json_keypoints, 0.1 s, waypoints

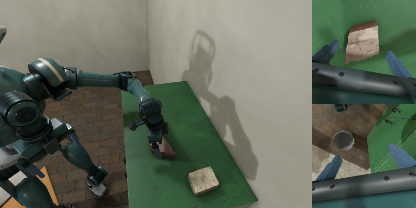R 351 30 181, 0 0 -100, 0 100 0, 110. L 535 318 49, 15 9 -98, -43 90 2, 110. Camera 726 -5 624, -40 61 -68, 83 55 0
{"right": {"points": [351.2, 29.5, 300.7, 351.2, -35.5, 180.7, 351.2, 94.5, 180.7]}, "left": {"points": [516.8, 306.6, 167.1, 507.0, 376.2, 50.2, 563.1, 259.0, 47.9]}}

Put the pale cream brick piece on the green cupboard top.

{"right": {"points": [351.1, 29.4, 300.8, 351.1, -35.6, 180.7, 351.2, 94.4, 180.8]}, "left": {"points": [539.4, 254.8, 202.6, 536.6, 333.7, 91.3, 609.5, 226.1, 89.0]}}
